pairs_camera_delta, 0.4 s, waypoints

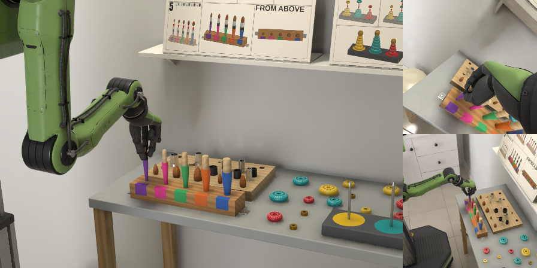R -145 49 1733, 5 94 35, 38 -34 86, 9, tips 15 34 124, 24 60 125, 6 57 125, -10 43 56. Base. Camera 707, -3 -95 -31

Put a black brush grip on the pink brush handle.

position x=+0 y=-15 z=-4 rotation rx=+0.0 ry=-0.1 rz=+0.0 grip=+11 thumb thumb_x=+0 thumb_y=-4 thumb_z=+0 index index_x=+0 index_y=+5 index_z=+0 middle middle_x=+0 middle_y=+8 middle_z=+0 ring ring_x=+0 ring_y=-1 ring_z=+5 | base forward=+0 left=+0 turn_left=+0.0
